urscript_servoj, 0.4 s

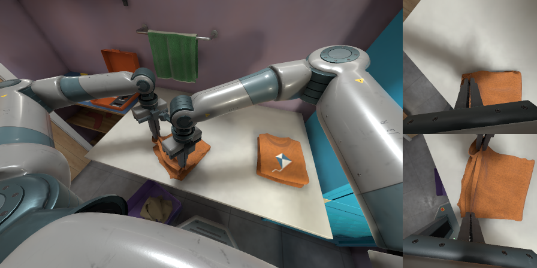R joints 99 -7 -102 111 -84 68 55, 347 178 77, -9 9 -99, 87 -48 -12, 3. L joints 80 65 -83 126 91 -96 -58, 444 350 77, -12 3 -99, 87 -47 -12, 5. Torso joints 629. Base. Head 18 50. Camera 128 27 569, 61 20 -77, 31 -95 0
servoj([1.7254, -0.1286, -1.7782, 1.9448, -1.4743, 1.1802, 0.9686]) # right
rq_move(249) # right
servoj([1.4012, 1.1401, -1.4457, 2.1941, 1.5844, -1.6782, -1.0131]) # left
rq_move(246) # left
set_torso([0.629])
set_base([0.000, 0.000, 0.0000])
set_head([0.3125, 0.8738])

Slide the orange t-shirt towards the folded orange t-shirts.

servoj([1.7438, -0.1015, -1.7544, 1.9380, -1.4392, 1.2006, 0.9308]) # right
rq_move(243) # right
servoj([1.4294, 1.1098, -1.4287, 2.1643, 1.6160, -1.7093, -1.0096]) # left
rq_move(242) # left
set_base([0.000, 0.000, 0.0001])
